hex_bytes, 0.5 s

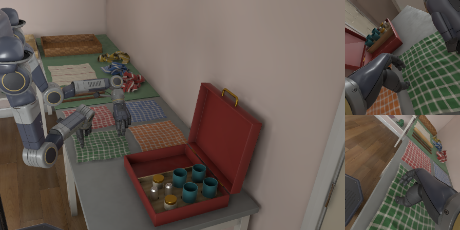R -386 917 1411, 0 100 0, -33 0 94, 42, tips 15 18 125, 24 75 125, 6 75 125, -10 40 66, -21 39 60. L -214 889 1481, 0 100 0, -39 0 92, 42, tips 15 -18 124, 24 -75 125, 7 -75 125, -10 -40 66, -22 -39 60. Base. Camera 952, 3 47 88, 100 -5 0

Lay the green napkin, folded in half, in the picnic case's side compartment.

8048058B28008008009068008008008008008008008008008008008008008008007D17A19DE7FB8048A9909800800800800800800800800800800800800800800800800800800
